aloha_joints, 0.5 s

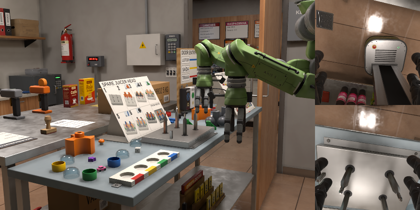R joints -4 -16 90 39 119 149 33, 502 -171 1005, 0 0 -100, 0 100 0, 119, tips 18 -67 147, 18 67 147, -18 67 147, -18 -67 147. L joints 1 -63 91 88 111 158 -160, 331 203 987, 0 0 -100, 0 -100 0, 126, tips 18 74 147, 18 -74 147, -18 -74 147, -18 74 147. Torso joints 757. Base. Camera 234 1265 1241, 32 -94 -15, -95 -32 -2
[0.024, -1.103, 1.590, 1.544, 1.944, 2.756, -2.793, 1.00, 0.018, 0.074, 0.147, 0.018, -0.074, 0.147, -0.018, -0.074, 0.147, -0.018, 0.074, 0.147, -0.064, -0.271, 1.565, 0.684, 2.074, 2.605, 0.567, 0.94, 0.018, -0.067, 0.147, 0.018, 0.067, 0.147, -0.018, 0.067, 0.147, -0.018, -0.067, 0.147, 0.757, 0.000, 0.000, 0.000]

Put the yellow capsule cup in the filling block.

[0.025, -1.101, 1.586, 1.545, 1.945, 2.754, -2.793, 1.00, 0.018, 0.074, 0.147, 0.018, -0.074, 0.147, -0.018, -0.074, 0.147, -0.018, 0.074, 0.147, 0.078, -0.228, 1.606, 0.676, 1.869, 2.836, 0.221, 0.68, 0.018, -0.054, 0.147, 0.018, 0.045, 0.147, -0.018, 0.045, 0.147, -0.018, -0.045, 0.147, 0.758, 0.000, 0.000, 0.000]
